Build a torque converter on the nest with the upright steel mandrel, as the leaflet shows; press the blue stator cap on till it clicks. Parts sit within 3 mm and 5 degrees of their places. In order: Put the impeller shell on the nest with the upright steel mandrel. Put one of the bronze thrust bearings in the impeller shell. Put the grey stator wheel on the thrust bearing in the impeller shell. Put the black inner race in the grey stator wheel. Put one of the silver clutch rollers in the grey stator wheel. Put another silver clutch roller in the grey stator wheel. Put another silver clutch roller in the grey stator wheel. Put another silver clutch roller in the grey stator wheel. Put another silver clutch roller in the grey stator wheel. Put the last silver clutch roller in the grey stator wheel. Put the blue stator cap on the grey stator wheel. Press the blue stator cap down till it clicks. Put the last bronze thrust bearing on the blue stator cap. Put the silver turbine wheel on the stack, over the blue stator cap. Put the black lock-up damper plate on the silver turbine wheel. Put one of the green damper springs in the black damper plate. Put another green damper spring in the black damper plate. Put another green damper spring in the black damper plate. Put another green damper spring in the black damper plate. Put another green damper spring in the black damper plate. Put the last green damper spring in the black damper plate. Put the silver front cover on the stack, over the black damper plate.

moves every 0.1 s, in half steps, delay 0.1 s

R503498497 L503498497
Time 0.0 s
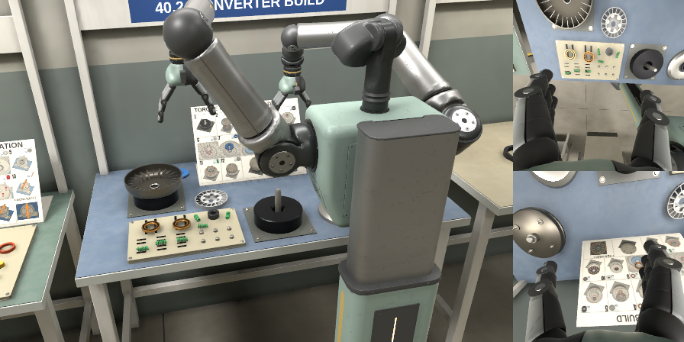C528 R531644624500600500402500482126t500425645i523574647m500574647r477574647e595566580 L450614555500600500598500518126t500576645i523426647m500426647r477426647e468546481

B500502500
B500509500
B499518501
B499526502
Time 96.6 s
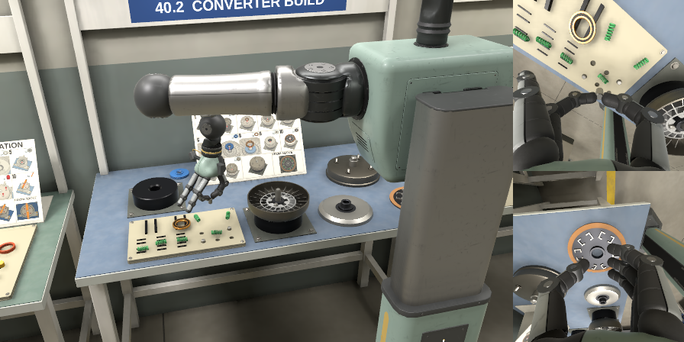C528 R655678589487599494521497402027t500477645i523522646m500521646r477522646e719575555 L466678542491599493572511568005t500514629i523406636m500490631r477408638e447579485

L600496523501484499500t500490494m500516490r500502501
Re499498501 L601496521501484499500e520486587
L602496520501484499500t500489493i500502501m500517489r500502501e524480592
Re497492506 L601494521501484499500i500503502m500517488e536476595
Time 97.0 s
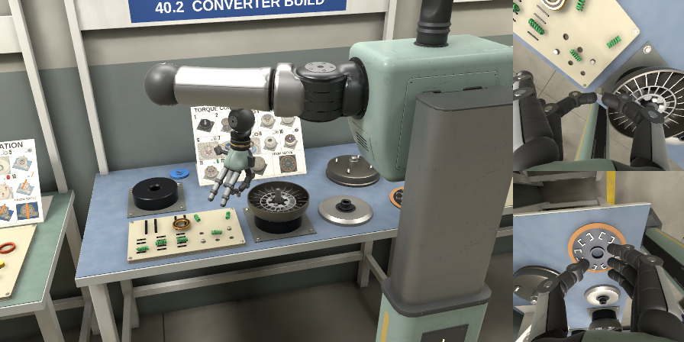C528 R655678589487599494521497402027t500477645i523522646m500521646r477522646e719574555 L491676548493600493562510578005t500514630i523405636m500491631r477411639e452575507

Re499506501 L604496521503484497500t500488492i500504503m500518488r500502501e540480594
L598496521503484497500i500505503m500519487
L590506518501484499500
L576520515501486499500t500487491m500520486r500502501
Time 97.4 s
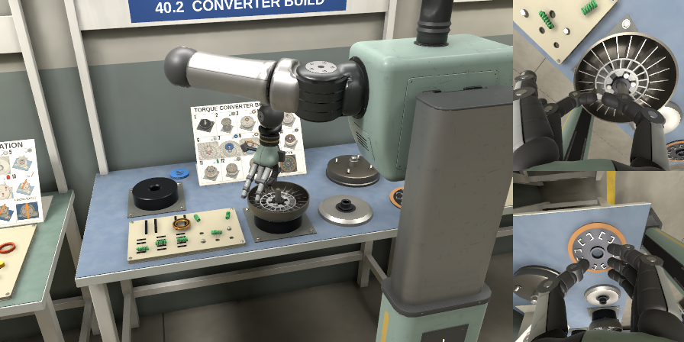C528 R655678589487599494521497402027t500477645i523522646m500521646r477522646e719575555 L513676553495600494552508585005t500514630i523410639m500491631r477412640e461574526

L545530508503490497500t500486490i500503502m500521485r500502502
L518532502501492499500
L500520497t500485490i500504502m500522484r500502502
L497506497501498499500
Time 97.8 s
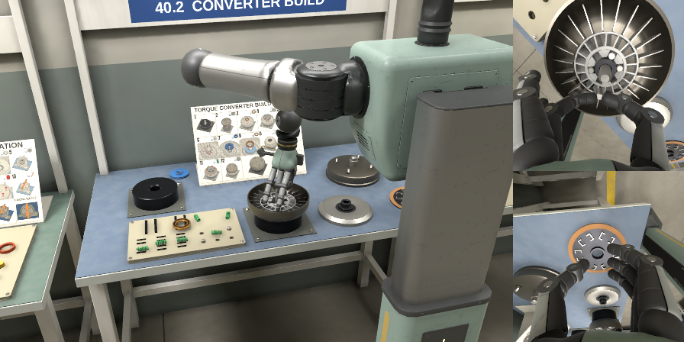C528 R655678589487599494521497402027t500477645i523522646m500521646r477522646e719575555 L521682554496600494546508588005t500514630i523413641m500491631r477414641e465577532

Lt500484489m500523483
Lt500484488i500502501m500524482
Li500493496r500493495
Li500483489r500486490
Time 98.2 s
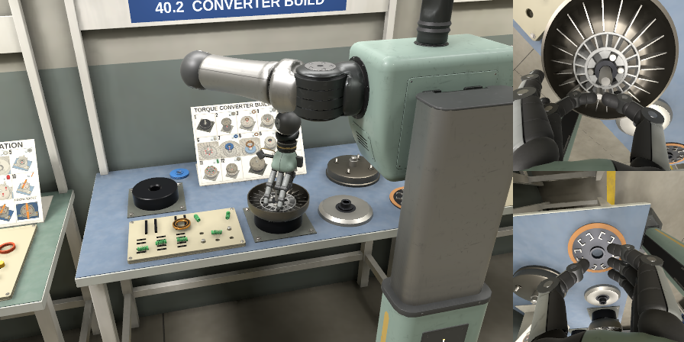C528 R655678589487599494521497402027t500477645i523522646m500521646r477522646e719575555 L521682554496600494546507589005t500514630i523416642m500491631r477415642e465578531

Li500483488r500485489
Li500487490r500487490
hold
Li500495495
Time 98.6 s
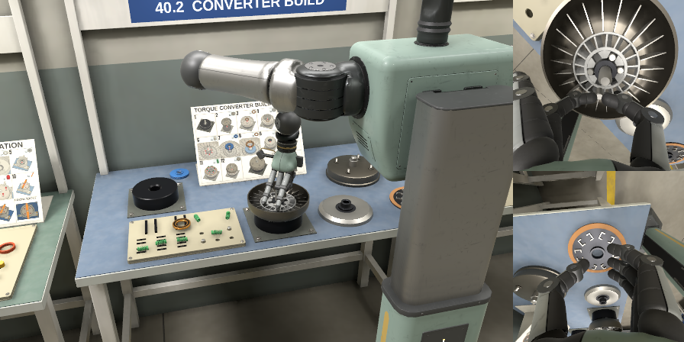C528 R655678589487599494521497402027t500477645i523522646m500521646r477522646e719575555 L521682554496600494546507589005t500514630i523400631m500491631r477398630e465578531

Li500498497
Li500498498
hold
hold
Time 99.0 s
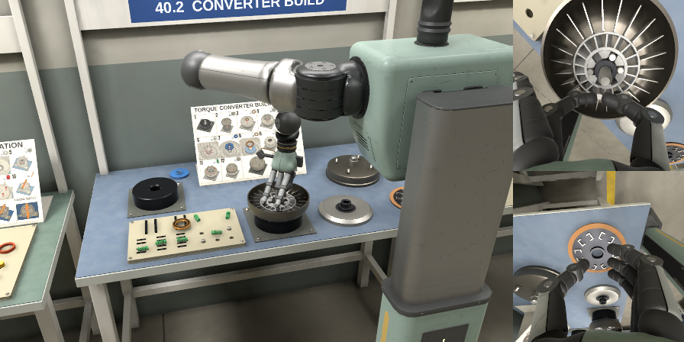C528 R655678589487599494521497402027t500477645i523522646m500521646r477522646e719575555 L521682554496600494546507589005t500514630i523399631m500491631r477396628e465578531

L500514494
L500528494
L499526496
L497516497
